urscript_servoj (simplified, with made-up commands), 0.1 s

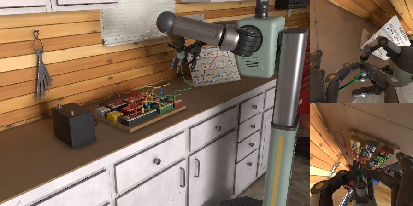R joints 95 74 -98 118 -38 11 -45, 554 -192 235, 38 66 -64, -90 9 -44, 5, tips 0 -13 128, 23 78 145, 0 10 129, -23 77 145. L joints 106 19 -111 104 -21 -1 -108, 548 -173 255, 22 -75 -62, -38 -65 66, 5, tips 0 13 144, 23 -84 142, 0 -10 146, -23 -84 142. Torso joints 834. Base. Camera -264 1610 658, 47 -82 -33, -87 -49 -2
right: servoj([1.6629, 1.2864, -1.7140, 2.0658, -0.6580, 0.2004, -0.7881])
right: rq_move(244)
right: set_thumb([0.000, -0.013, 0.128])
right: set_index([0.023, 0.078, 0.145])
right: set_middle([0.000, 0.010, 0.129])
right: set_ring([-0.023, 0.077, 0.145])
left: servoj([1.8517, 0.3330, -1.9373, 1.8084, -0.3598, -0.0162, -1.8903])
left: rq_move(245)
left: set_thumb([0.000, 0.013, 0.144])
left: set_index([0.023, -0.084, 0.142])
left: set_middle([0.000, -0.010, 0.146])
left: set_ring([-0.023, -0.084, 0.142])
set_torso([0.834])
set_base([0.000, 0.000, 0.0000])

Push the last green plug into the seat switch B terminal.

right: servoj([1.6622, 1.2872, -1.7143, 2.0649, -0.6567, 0.2019, -0.7889])
right: rq_move(242)
right: set_thumb([0.000, -0.014, 0.128])
right: set_index([0.023, 0.079, 0.145])
right: set_middle([0.000, 0.011, 0.129])
left: servoj([1.8521, 0.3342, -1.9373, 1.8094, -0.3595, -0.0159, -1.8902])
left: rq_move(255)
left: set_thumb([0.000, -0.011, 0.131])
left: set_index([0.023, -0.081, 0.144])
left: set_middle([0.000, 0.024, 0.124])
left: set_ring([-0.023, -0.079, 0.145])
set_base([0.000, 0.000, -0.0001])
